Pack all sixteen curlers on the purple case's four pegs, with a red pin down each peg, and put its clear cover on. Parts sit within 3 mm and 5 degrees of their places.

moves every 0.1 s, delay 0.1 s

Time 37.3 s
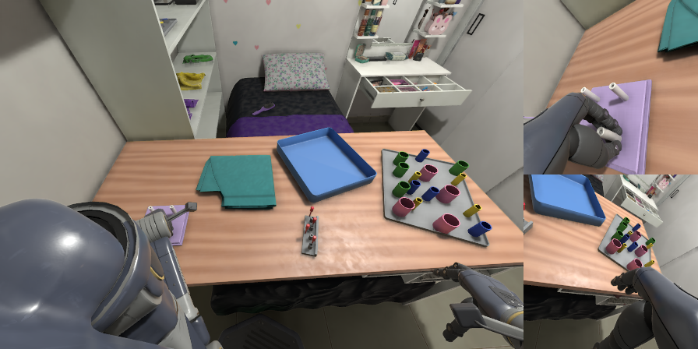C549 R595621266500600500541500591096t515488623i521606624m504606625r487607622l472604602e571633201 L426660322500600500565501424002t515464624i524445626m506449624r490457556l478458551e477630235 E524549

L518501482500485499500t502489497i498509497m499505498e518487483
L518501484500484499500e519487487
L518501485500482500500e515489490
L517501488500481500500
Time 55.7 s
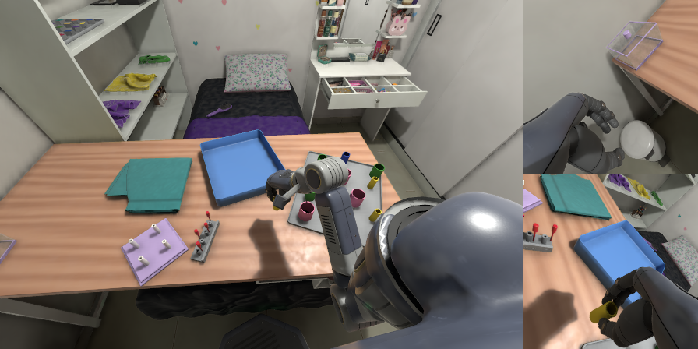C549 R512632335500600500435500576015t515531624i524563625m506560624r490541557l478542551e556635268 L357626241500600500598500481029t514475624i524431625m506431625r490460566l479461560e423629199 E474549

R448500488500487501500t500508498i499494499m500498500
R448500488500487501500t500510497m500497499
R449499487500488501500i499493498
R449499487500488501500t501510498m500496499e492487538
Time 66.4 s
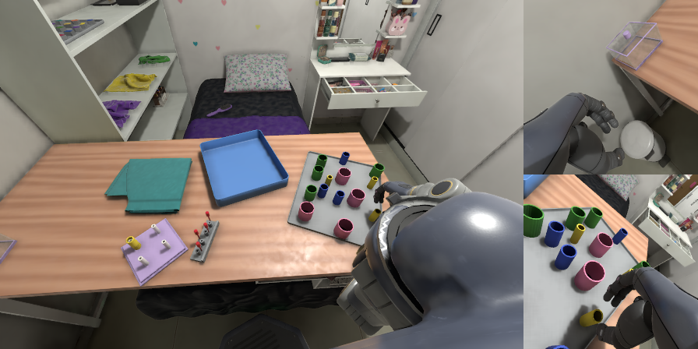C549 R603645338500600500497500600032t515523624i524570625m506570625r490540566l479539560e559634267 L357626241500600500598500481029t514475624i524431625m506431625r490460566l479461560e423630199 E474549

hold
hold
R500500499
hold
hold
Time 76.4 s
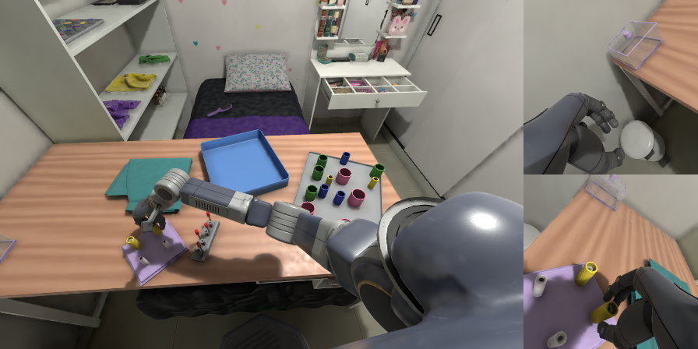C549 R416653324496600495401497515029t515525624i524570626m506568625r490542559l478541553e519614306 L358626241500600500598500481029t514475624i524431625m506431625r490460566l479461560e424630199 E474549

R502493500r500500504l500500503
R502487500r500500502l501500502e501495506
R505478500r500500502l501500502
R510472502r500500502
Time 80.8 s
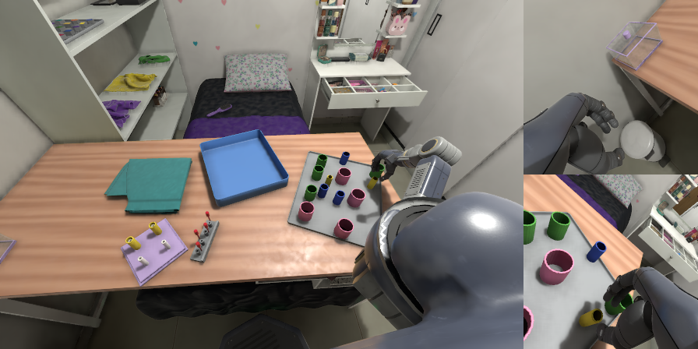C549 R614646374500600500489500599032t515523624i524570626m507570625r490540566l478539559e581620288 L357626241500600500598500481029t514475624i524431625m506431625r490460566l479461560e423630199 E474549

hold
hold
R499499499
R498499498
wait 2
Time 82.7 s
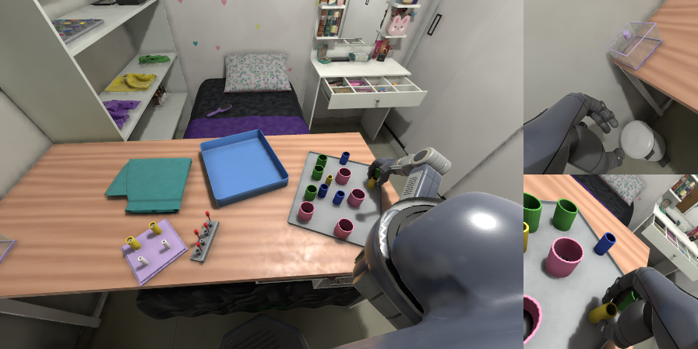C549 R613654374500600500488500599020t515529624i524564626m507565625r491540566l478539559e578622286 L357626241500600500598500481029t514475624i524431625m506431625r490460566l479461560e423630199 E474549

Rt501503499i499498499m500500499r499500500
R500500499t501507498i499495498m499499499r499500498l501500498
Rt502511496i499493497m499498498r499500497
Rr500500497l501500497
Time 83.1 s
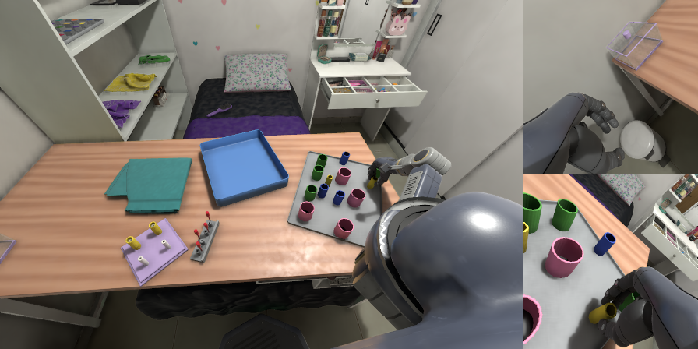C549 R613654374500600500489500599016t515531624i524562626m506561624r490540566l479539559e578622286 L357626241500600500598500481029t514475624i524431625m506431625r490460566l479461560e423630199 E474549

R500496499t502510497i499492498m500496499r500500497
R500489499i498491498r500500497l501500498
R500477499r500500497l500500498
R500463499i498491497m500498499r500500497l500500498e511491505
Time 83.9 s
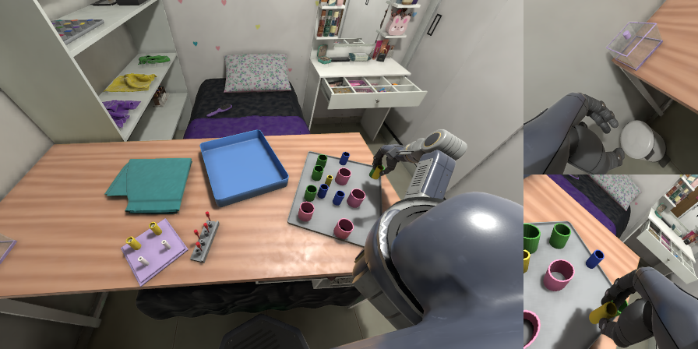C549 R610636373500600501489499599014t515531624i524562626m506560624r490540559l479540553e581620288 L357626241500600500598500481029t514475624i524431625m506431625r490460566l479461560e423630199 E474549

R451494480500493500500t502510497i498492497m499498499r500501499
R448498479500490501500t502510497r500501499l500501499
R448499479500488501500
R448500479500488501500r499501499
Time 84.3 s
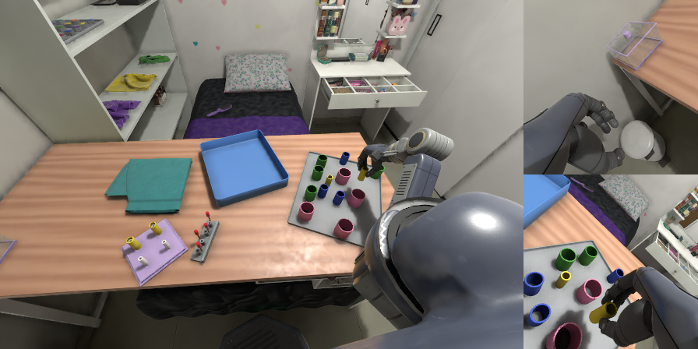C549 R590632365501600500479500598014t515532624i524562626m506560624r490541557l478541552e574626283 L357626241500600500598500481029t514475624i524431625m506431625r490460566l479461560e424630199 E474549

R448500480499488500500r499501499
R448500480499488500500e485509487
R448500479500488501500e486508487
R449500479500488501500
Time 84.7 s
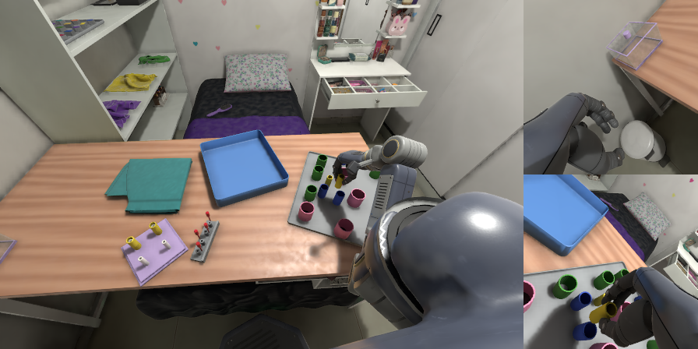C549 R567632356501600500462500592014t515532624i524562626m506559624r490542556l478542551e565631277 L357626241500600500598500481029t514475624i524431625m506431625r490460566l479461560e424630199 E474549

R449500479500488501500
R448500479500488501500
R448499480499488500500
R449499480499488500500
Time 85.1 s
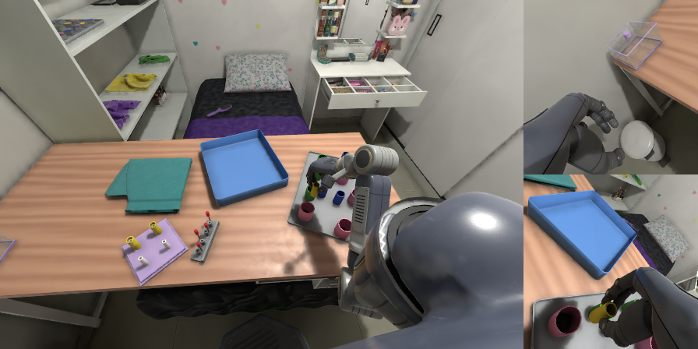C549 R544632347500600501446500584014t515532624i524562625m506559624r489542556l478542551e558634272 L357626241500600500598500481029t514475624i524431625m506431625r490460566l479461560e423630199 E474549

R449500479500488501500
R449500479500488501500
R449500479500488500500
R449500480500488500500
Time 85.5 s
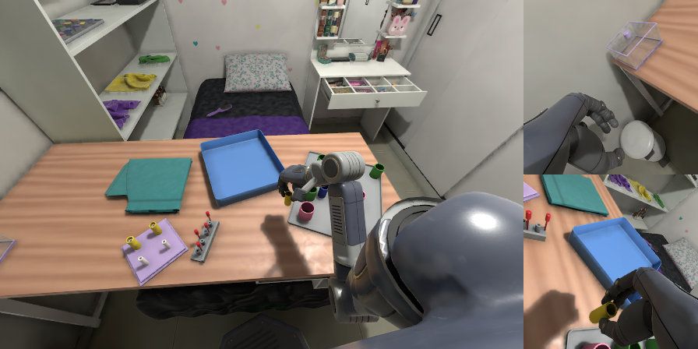C549 R521632339500600500431500573014t515532624i524562625m506559624r489542556l478542551e554635269 L357626241500600500598500481029t514475624i524431625m506431625r490460566l479461560e424630199 E474549

R449500480500488501500
R449499480500488501500e502497513
R449500480500489500500e503496520
R450500480500489500500
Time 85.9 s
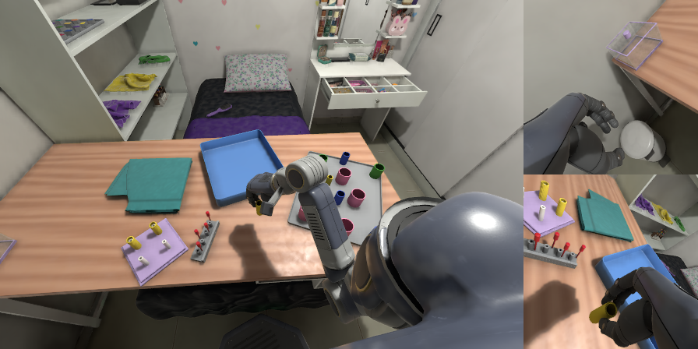C549 R498632330501600500419500559014t515532624i524562625m506559624r489542556l478542551e553634273 L357626241500600500598500481029t514475624i524431625m506431625r490460566l479461560e424630199 E474549

R449499479500488501500
R449499480500488501500
R449500480500488501500
R449499480500488501500
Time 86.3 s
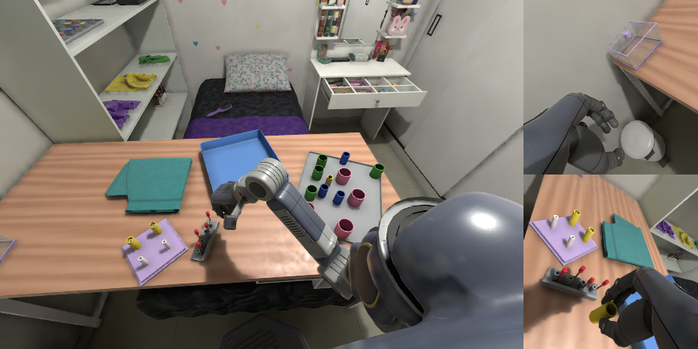C549 R476632321501600500410501544014t515532624i524562625m506559624r489542556l478542551e551631285 L357626241500600500598500481029t514475624i524431625m506431625r490460566l479461560e424630199 E474549

R449499480500488501500
R450499480500488501500
R450499480500489501500e470482526
R449499480500489501500e467480523
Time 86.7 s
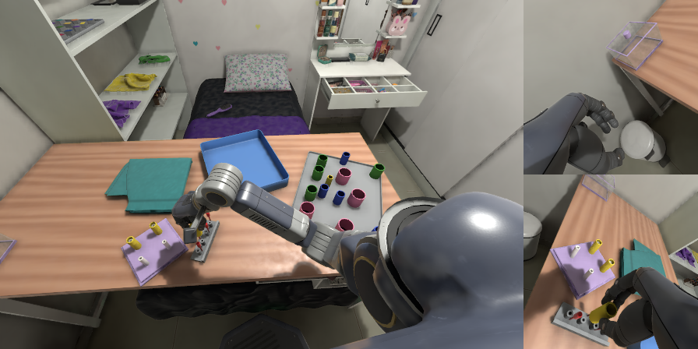C549 R453632312501600500404501527014t515532624i524562625m506559624r489542556l478542551e540625299 L357626241500600500598500481029t514475624i524431625m506431625r490460566l479461560e424630199 E474549

R449499481500488501500e464480518
R449499481500488501500e462480512
R452501482500489501500e463481507
R456506483500490501500e467484502
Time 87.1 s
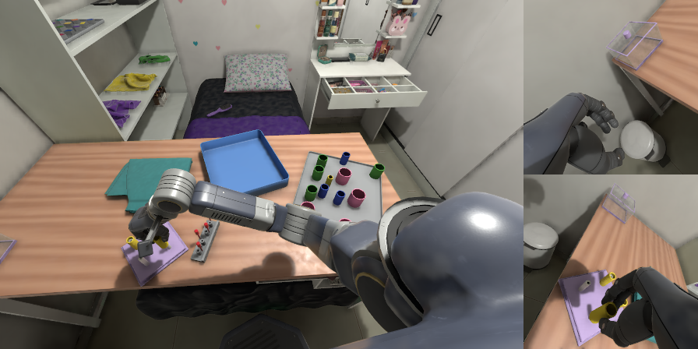C549 R430632303501600500400501509014t515532624i524562625m506559624r489542556l478542551e524616307 L357626241500600500598500481029t514475624i524431625m506431625r490460566l479461560e424630199 E474549

R468510488499492502500e477490498
R484512494499496502500
R496510499500499501500
R501505500
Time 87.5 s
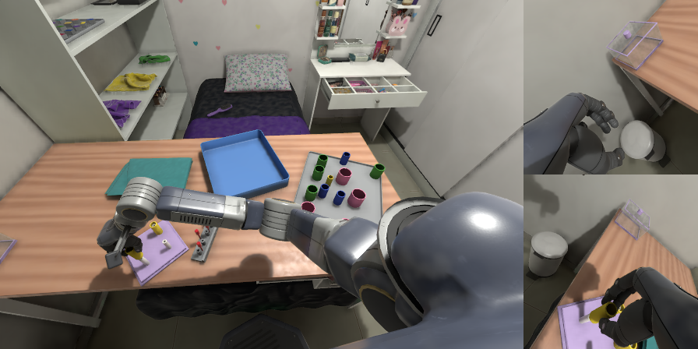C549 R416636298501600500400501498014t515532624i524562625m506559624r489542556l478542551e514611307 L358626241500600500598500481029t514475624i524431625m506431625r490460566l479461560e425630199 E474549

hold
hold
hold
R501499500
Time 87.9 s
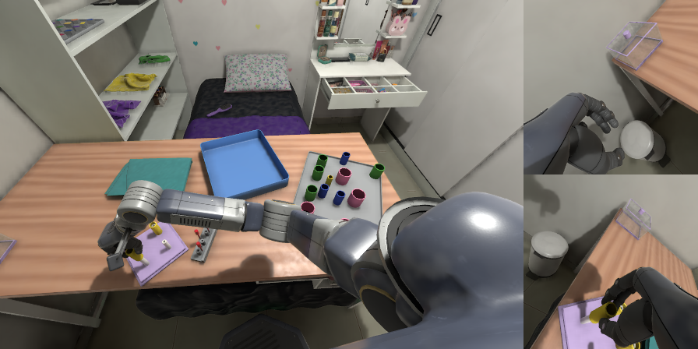C549 R415638298501600500400501498014t515532624i524562625m506559624r489542556l478542551e514612306 L358626241500600500598500481029t514475624i524431625m506431625r490460566l479461560e424630199 E474549

hold
R503499501
hold
R502499500
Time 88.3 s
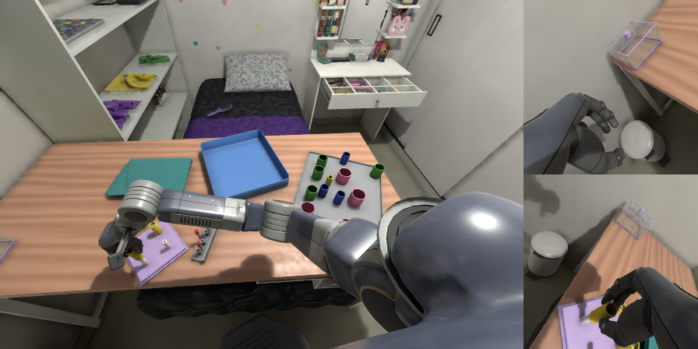C549 R416638298501600500400501498014t515532624i524562625m506559624r489542556l478542551e514612306 L358626241500600500598500481029t514475624i524431625m506431625r490460566l479461560e424630199 E474549

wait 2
R500500499
R500501499t503510498i498491498r500501500
R500502499
R499502499
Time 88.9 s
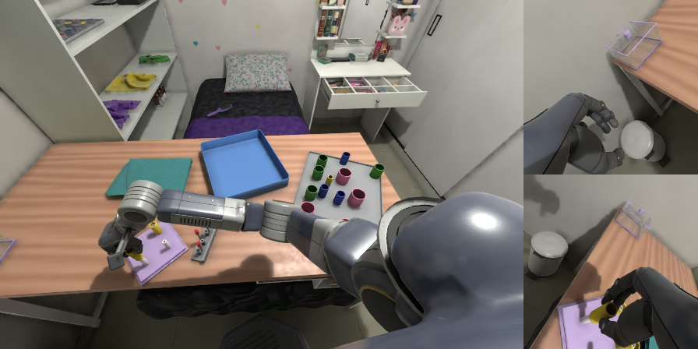C549 R415638298501600500400501498014t515532624i524562626m506559624r490542556l478542551e514612306 L358626241500600500598500481029t514475624i524431625m506431625r490460566l479461560e424630199 E474549

R500503499
R501503500
R502505500
R502506500
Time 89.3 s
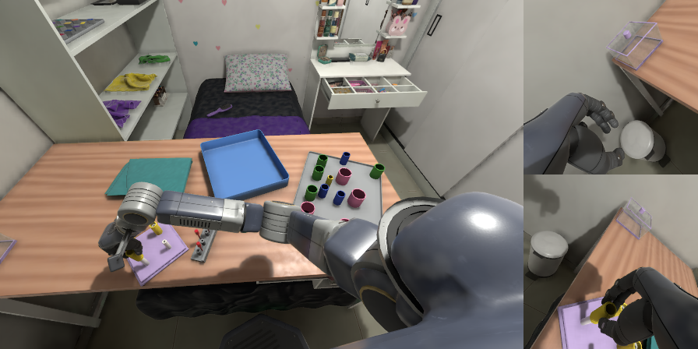C549 R415640298501600500400501498014t515532624i523563626m506559624r490543556l478542551e514612306 L358626241500600500598500481029t514475624i524431625m506431625r490460566l479461560e424630199 E474549

hold
R501501499
R501500499
hold
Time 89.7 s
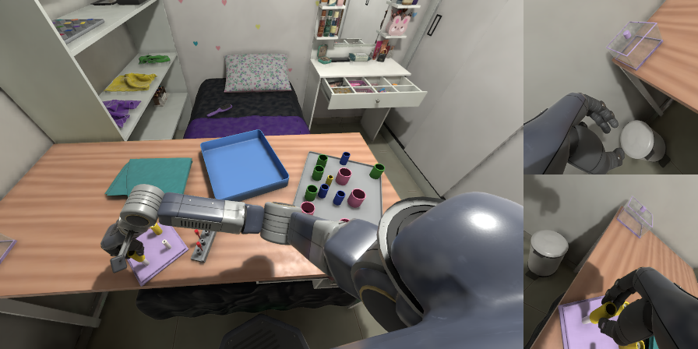C549 R415641298501600500400501498014t515532624i523563626m506559624r490543556l478542551e515613305 L358626241500600500598500481029t514475624i524431625m506431625r490460566l479461560e424630199 E474549

hold
R502503500499500501500
R502509501498500501500
R502517502496500501500
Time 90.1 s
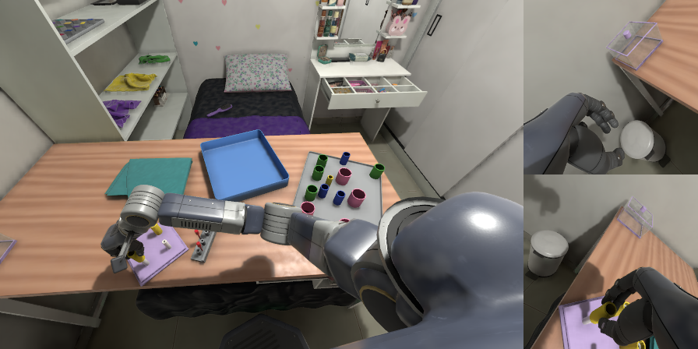C549 R415642298500600499400500498014t515532624i523563626m506559624r490543556l478542551e515613305 L358626241500600500598500481029t514475624i524431625m506431625r490460566l479461560e424630199 E474549

R502521501495500502500
R503519501
R502512500498500501500t501507498i499493498m500499500
R501506500t500502499i500498499m500499500
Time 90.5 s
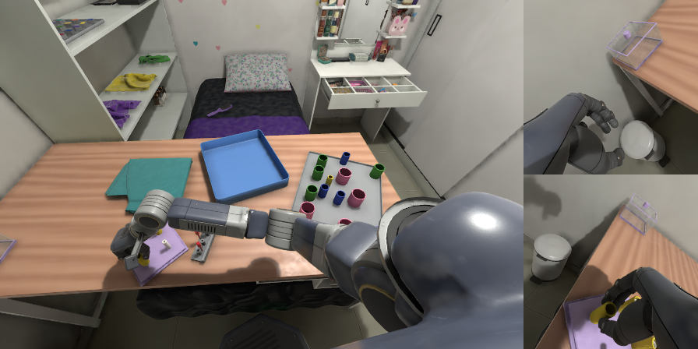C549 R415650298498600494400498498014t515532624i523563626m506559624r490543556l478542551e518617303 L358626241500600500598500481029t514475624i524431625m506431625r490460566l479461560e424630199 E474549

R501502499t500499500i500501500m500501500
Rt500498500i500502500m500502500
Rt500497500i499503500m500504500
Rt500496500i499504500m500505500
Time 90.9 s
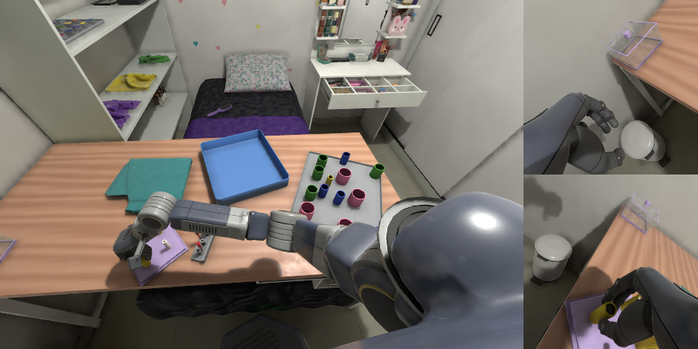C549 R415652298498600493400498498017t515530624i524564626m506560624r490543556l478542551e518617302 L358626241500600500598500481029t514475624i524431625m506431625r490460566l479461560e424630199 E474549

Rt500493500i500507500m500508501r500498503l501498502
Rt500495500i501505499r500497504l501498503
Rm500505501r500498506l501498506
hold
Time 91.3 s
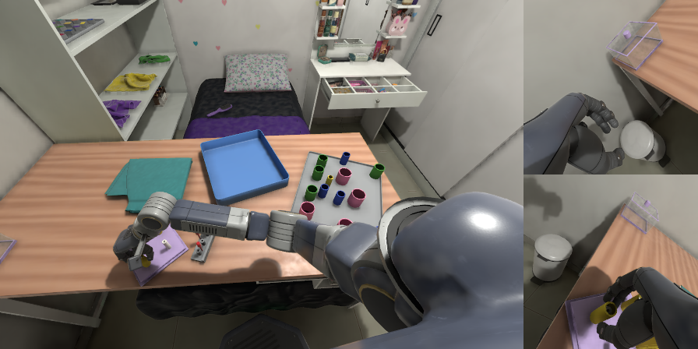C549 R415652298498600493400498498030t515524624i523570626m506568625r490541559l478540553e518617302 L358626241500600500598500481029t514475624i524431625m506431625r490460566l479461560e424630199 E474549

R501494500
R502487500r500500502l500500502
R505478502m501501500r500500502l500500502
R510472504r500500502
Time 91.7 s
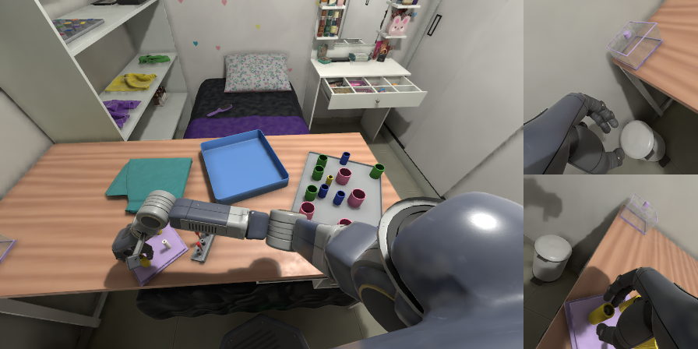C549 R415650298498600493400498498032t515523624i524571625m506570625r490541563l479539558e518617303 L358626241500600500598500481029t514475624i524431625m506431625r490460566l479461560e424630199 E474549

R521477509500502500500r500500502
R533488515500505499500e523506504
R542496520500510499500
R547498522500514499500
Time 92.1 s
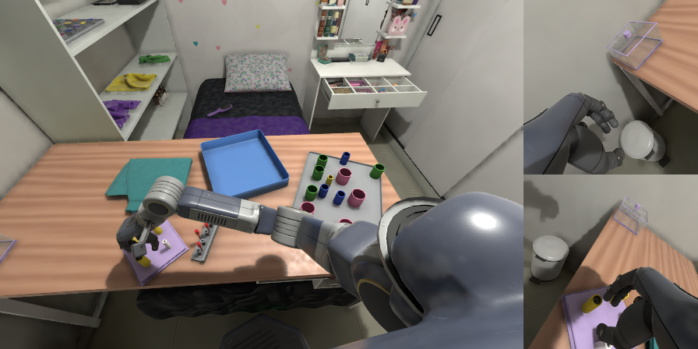C549 R424641303498600493400498501033t515523624i524571625m507571625r490540565l478539559e524617305 L358626241500600500598500481029t514475624i524431625m506431625r490460566l479461560e424630199 E474549

R549499523500515499500
R549500523501516499500
R549500523501516499500
R549500523500516498500
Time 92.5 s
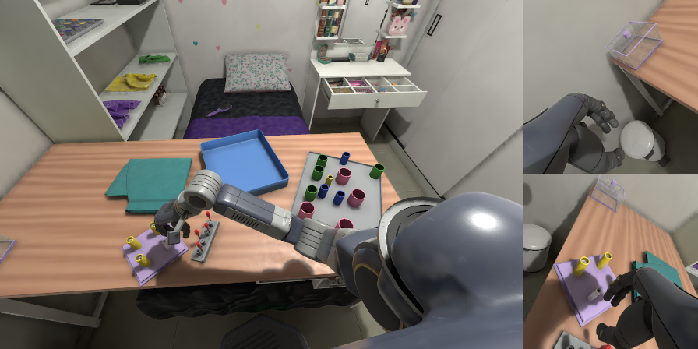C549 R444641313497600494403498524033t515523624i524571625m507571625r490540566l478539559e538626298 L357626241500600500598500481029t514475624i524431625m506431625r490460566l479461560e424630199 E474549

R549500524500516498500
R549500524501516499500e519510475
R549501523501516499500
R549501523500516498500
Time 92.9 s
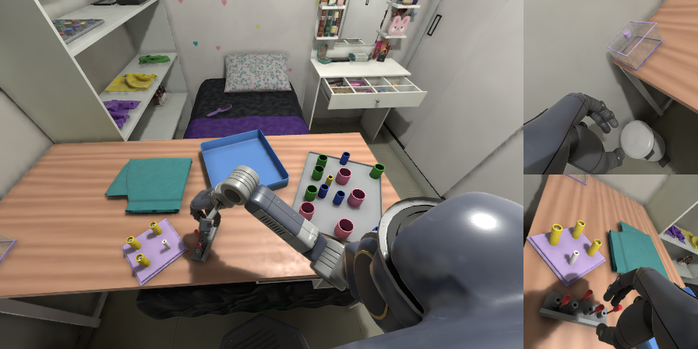C549 R465640323497600495411499546033t515523624i524571625m507571625r490540566l478539559e548631286 L357626241500600500598500481029t514475624i524431625m506431625r490460566l479461560e424630199 E474549

R549500523500516498500
R548500524500516499500
R548500524500516499500
R548500523501516498500
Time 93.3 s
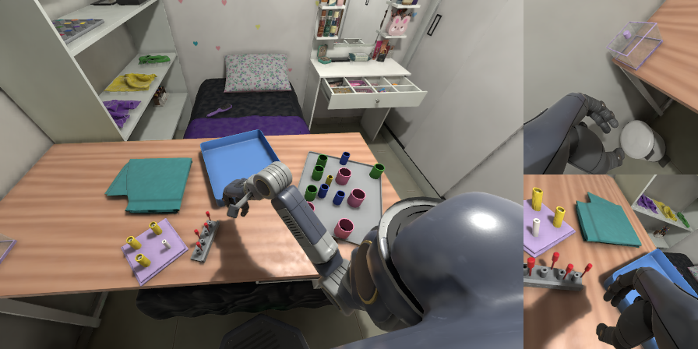C549 R485641334497600496425500567033t515523624i524571625m507571625r490540566l478539559e551634275 L357626241500600500598500481029t514475624i524431625m506431625r490460566l479461560e424630199 E474549

R549500523501516498500
R549500523500516499500
R548499523500516499500
R548499523501516499500
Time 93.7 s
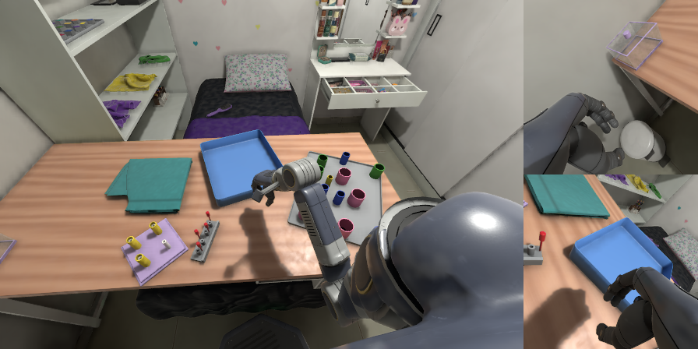C549 R506641344497600497444501583033t515523624i524571625m507571625r490540566l478539559e551635270 L357626241500600500598500481029t514475624i524431625m506431625r490460566l479461560e424630199 E474549

R548500523501516499500
R548500523500516499500e509498508
R548499523500516499500e511497510
R549499524501516499500e510496511
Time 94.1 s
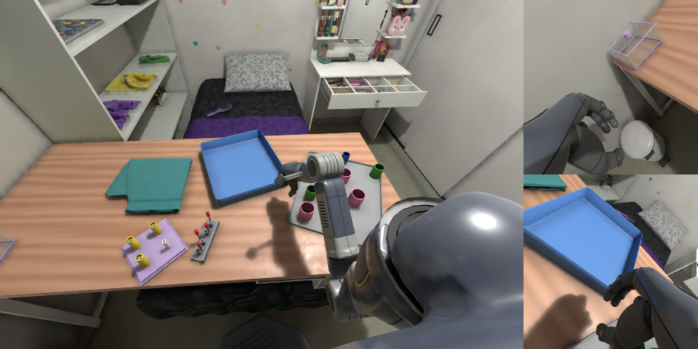C549 R527641355498600498466501594033t515523624i524571625m507571625r490540566l478539559e553634272 L357626241500600500598500481029t514475624i524431625m506431625r490460566l479461560e424630199 E474549

R548500523501516499500e510496512
R548500523501516499500
R548499523501516499500
R547500522500516499500
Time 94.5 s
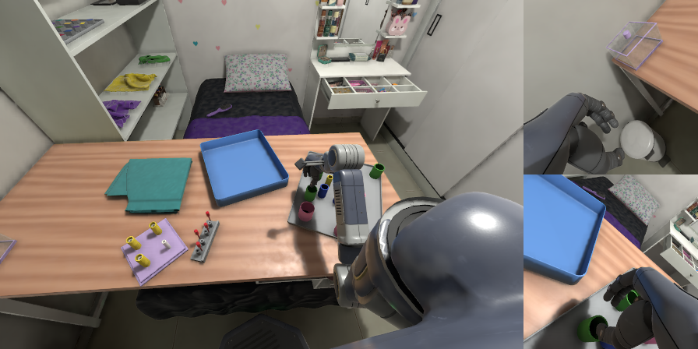C549 R548641365498600499489501599033t515523624i524571625m507571625r490540566l478539559e558633277 L357626241500600500598500481029t514475624i524431625m506431625r490460566l479461560e424630199 E474549

R544503520500515499500
R538507518501513499500
R525510512501508499500
R511511505501504499500
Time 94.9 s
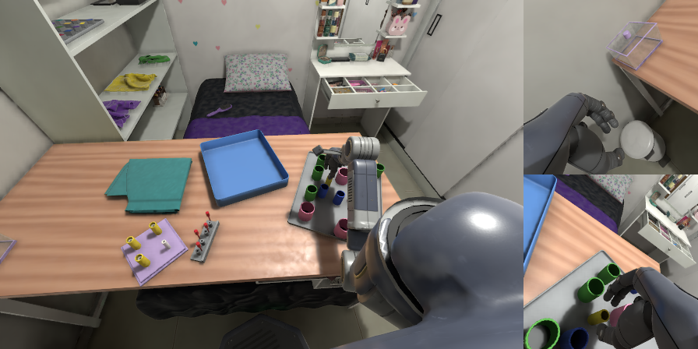C549 R567642374499600499512501599033t515523624i524571625m507571625r490540566l478539559e562630282 L357626241500600500598500481029t514475624i524431625m506431625r490460566l479461560e424630199 E474549

R504507500
hold
hold
hold
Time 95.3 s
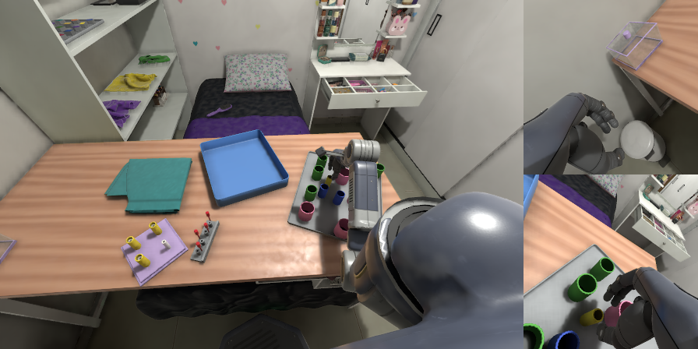C549 R570645376500600500515500599033t515523624i524571625m507571625r490540566l478539559e562630282 L357626241500600500598500481029t514475624i524431625m506431625r490460566l479461560e424630199 E474549

hold
hold
hold
R499500499
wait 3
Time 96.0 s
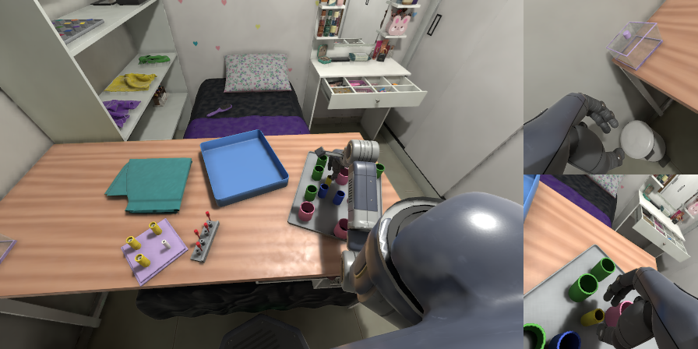C549 R570646376500600500515500599033t515523624i524571625m507571625r490540566l478539559e562631282 L357626241500600500598500481029t514475624i524431625m506431625r490460566l479461560e424630199 E474549

R500503499
R500507499
R500513499
R500517499
R501515499
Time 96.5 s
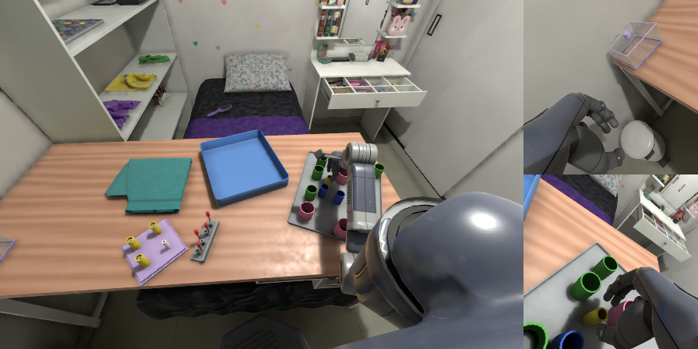C549 R570649376500600500515500599033t515523624i524571625m507571625r490540566l478539559e561631280 L357626241500600500598500481029t514475624i524431625m506431625r490460566l479461560e424630199 E474549

R501511499t500504500i500497500m500496500
R501505499t500511500i500489500m500489500
R500503499t500506500i500494500m500494500
Rt501505499i500498500m499498499
